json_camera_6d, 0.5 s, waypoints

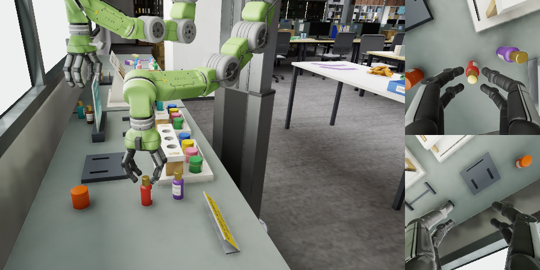R -394 -183 1000, -2 92 39, -30 37 -88, 72, tips 18 -44 146, 18 44 146, -18 44 146, -18 -44 146. L -162 114 838, -2 92 40, 99 7 -10, 31, tips 19 24 147, 18 -24 147, -18 -24 146, -18 24 147. Base. Camera 536, 3 -92 -39
{"right": {"position": [-0.394, -0.183, 1.000], "rotation": [0.955, 0.138, -0.264, -0.297, 0.367, -0.882], "gripper": 0.072, "thumb": [0.018, -0.044, 0.146], "index": [0.018, 0.044, 0.146], "middle": [-0.018, 0.044, 0.146], "ring": [-0.018, -0.044, 0.146]}, "left": {"position": [-0.162, 0.114, 0.838], "rotation": [0.114, -0.398, 0.910, 0.993, 0.067, -0.095], "gripper": 0.031, "thumb": [0.019, 0.024, 0.147], "index": [0.018, -0.024, 0.147], "middle": [-0.018, -0.024, 0.146], "ring": [-0.018, 0.024, 0.147]}, "base": [0.000, 0.000, 0.000]}

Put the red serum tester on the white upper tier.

{"right": {"position": [-0.394, -0.183, 1.000], "rotation": [0.955, 0.138, -0.264, -0.297, 0.367, -0.882], "gripper": 0.072, "thumb": [0.018, -0.044, 0.146], "index": [0.018, 0.044, 0.146], "middle": [-0.018, 0.044, 0.146], "ring": [-0.018, -0.044, 0.146]}, "left": {"position": [-0.164, 0.168, 0.861], "rotation": [0.122, -0.386, 0.914, 0.992, 0.070, -0.103], "gripper": 0.023, "thumb": [0.019, 0.019, 0.147], "index": [0.018, -0.019, 0.147], "middle": [-0.018, -0.019, 0.146], "ring": [-0.018, 0.019, 0.147]}, "base": [0.000, 0.000, 0.000]}
